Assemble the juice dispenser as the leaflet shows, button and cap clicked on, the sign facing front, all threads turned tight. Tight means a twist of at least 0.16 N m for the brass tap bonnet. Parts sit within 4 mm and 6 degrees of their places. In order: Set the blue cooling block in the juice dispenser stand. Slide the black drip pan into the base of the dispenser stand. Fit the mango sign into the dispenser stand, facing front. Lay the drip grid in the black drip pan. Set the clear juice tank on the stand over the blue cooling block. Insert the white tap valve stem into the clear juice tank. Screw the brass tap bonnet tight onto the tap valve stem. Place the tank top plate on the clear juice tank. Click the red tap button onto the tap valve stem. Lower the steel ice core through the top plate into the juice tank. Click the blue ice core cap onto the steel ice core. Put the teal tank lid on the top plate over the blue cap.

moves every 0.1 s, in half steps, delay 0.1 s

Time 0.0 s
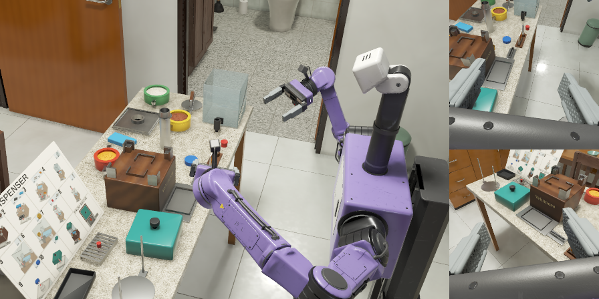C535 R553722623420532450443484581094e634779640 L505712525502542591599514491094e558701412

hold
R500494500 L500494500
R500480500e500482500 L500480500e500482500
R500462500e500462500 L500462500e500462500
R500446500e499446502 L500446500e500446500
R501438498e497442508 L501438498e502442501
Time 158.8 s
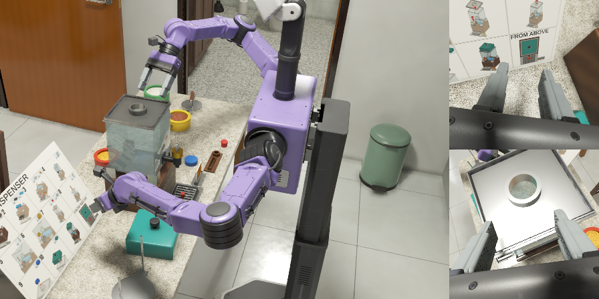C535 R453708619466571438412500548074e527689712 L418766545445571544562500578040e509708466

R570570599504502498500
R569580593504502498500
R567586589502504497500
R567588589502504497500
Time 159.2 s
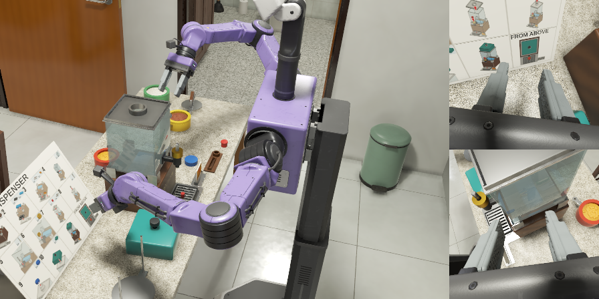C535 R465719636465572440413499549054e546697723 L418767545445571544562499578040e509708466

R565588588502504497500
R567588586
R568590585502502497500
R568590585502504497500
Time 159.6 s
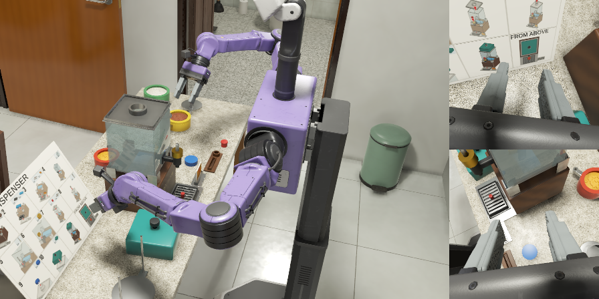C535 R478736654464573441414500552054e573709726 L418767545445571544562500578040e509708466

R568590585504504498500
R569590583504506498500
R572592580504506498500
R574592577504508495500e601508453
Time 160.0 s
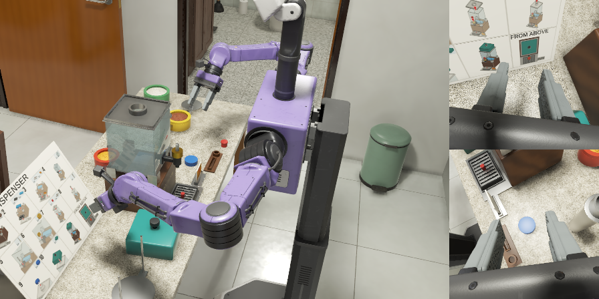C535 R488750667463574443416499554054e589714722 L418766545445571544562500578040e509708466

R576592571504508495500
R579592568504510495500
R583590563502512497500
R585590560502514497500
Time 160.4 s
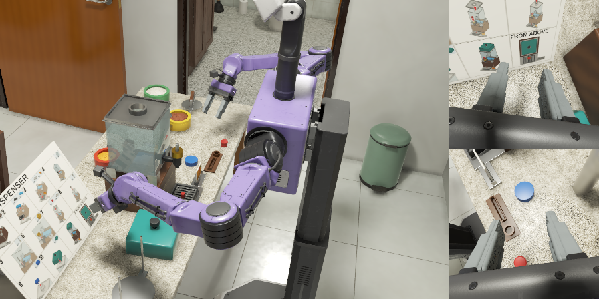C535 R502766680462575446419500558054e606715713 L418767545445571544562500578040e509708466

R584592552502514497500
R576592540504514498500
R549582521504512498500
R522568502
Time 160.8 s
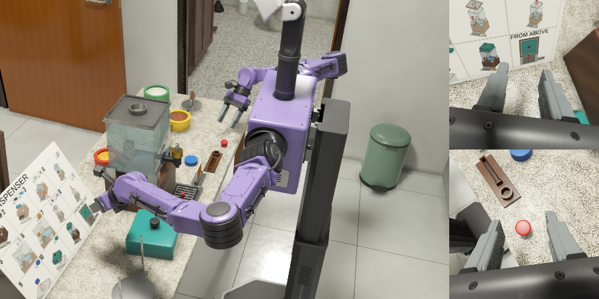C535 R516782689458576450424500565054e618715702 L418766545445571544562500578040e509708466

R502542494
hold
hold
hold
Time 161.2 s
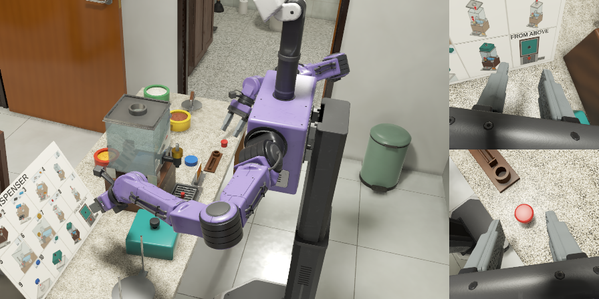C535 R519791689457577453426500567054e619716702 L418767545445571544562500578040e509708466

hold
R493512489 L506478512500504500460
R485526480497502500500 L510454526500508500500
R477538474e473510527 L518424542500512500500
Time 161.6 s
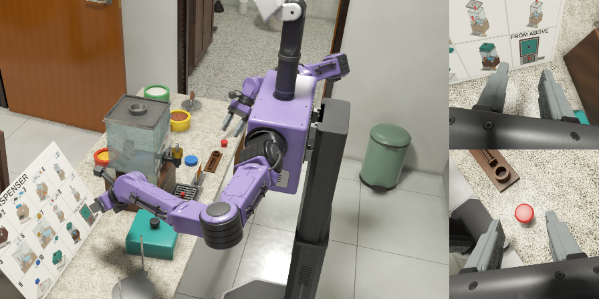C535 R518792688457577453426500567054e617716703 L418765546445571545563499578022e509707466

R477540474e468508531 L522404553500516500500
R480534477 L527392560500518500500
R485526483 L527388562500520500500
L527388562500520500500
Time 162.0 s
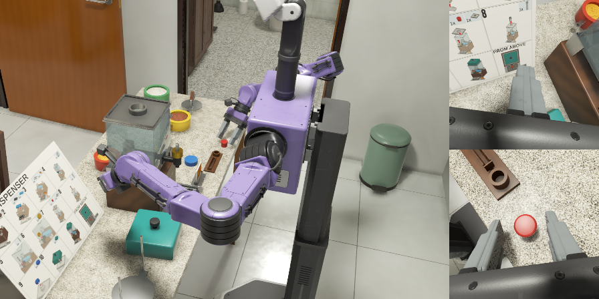C535 R514799684456576452426501568054e612718708 L422748555450571550570500571000e507702467

R498506496500500500460 L527388562500520500500
R500500500502500501460 L527386562500518500500
R500500500500500500464 L529388564500518500500e479446527
L529390566500520500500
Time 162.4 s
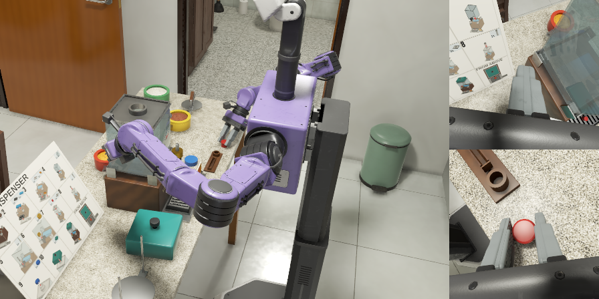C535 R514800683456576452426500568028e612718708 L427728566456571555578500563000e504690471

L528396571500520500500
L530404581502520501500
L533422587502520501500
L531458583502518501500
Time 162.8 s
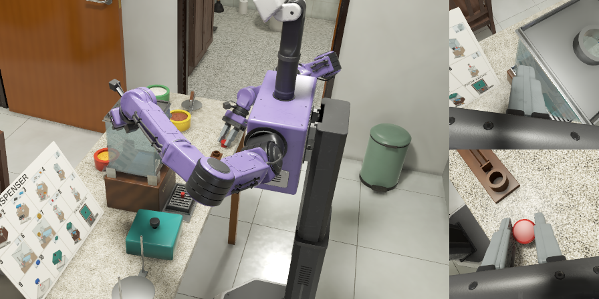C535 R514800683456576452427501568028e612718708 L432712577461571559584500555000e501682476

L526494570500514500500
L516528544501508498500
L508542522
L502536504
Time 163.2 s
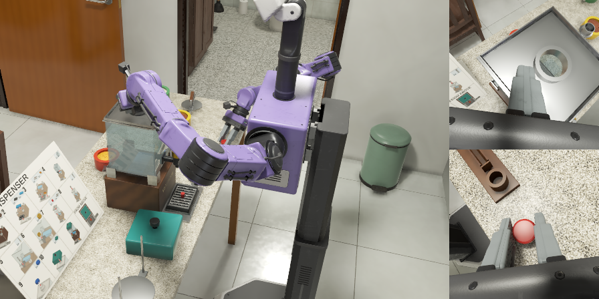C535 R514800683456576452427501568028e612718708 L437709591467571562589500547000e496676483

hold
hold
hold
hold
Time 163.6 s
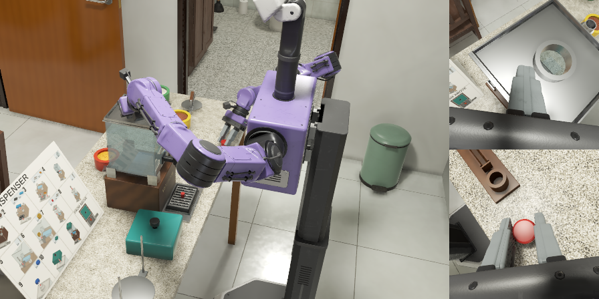C535 R514800683456576452427501568028e612718708 L437713591467571563589500546000e496677483

R497476498
R489452491502498501500 L500500500
R469430475502492501500 L500500500
R447422458500486500500
